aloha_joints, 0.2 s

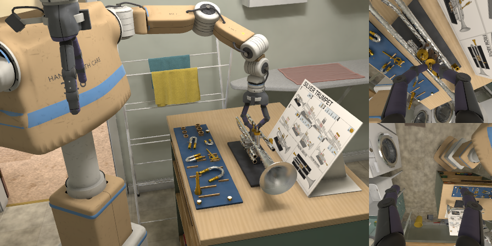R joints 162 27 -124 105 -84 60 27, 297 -261 568, 0 0 -100, -57 82 0, 126, tips 0 -74 146, 0 74 147. L joints 89 44 -121 62 -61 14 -71, 432 467 162, -1 0 -100, 100 -3 -1, 9, tips 0 12 143, 0 -14 145. Torso joints 718. Base. Camera 728 -716 784, -40 80 -44, 91 42 -6
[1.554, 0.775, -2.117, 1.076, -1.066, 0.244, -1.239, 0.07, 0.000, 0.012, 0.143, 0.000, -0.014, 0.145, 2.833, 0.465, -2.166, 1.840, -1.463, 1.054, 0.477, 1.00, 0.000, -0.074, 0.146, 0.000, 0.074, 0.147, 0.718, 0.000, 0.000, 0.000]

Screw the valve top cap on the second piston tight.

[1.545, 0.772, -2.119, 1.065, -1.057, 0.242, -1.240, 0.16, 0.000, 0.021, 0.146, 0.000, -0.020, 0.146, 2.833, 0.463, -2.166, 1.838, -1.463, 1.055, 0.476, 1.00, 0.000, -0.074, 0.146, 0.000, 0.074, 0.147, 0.717, 0.000, 0.000, 0.000]
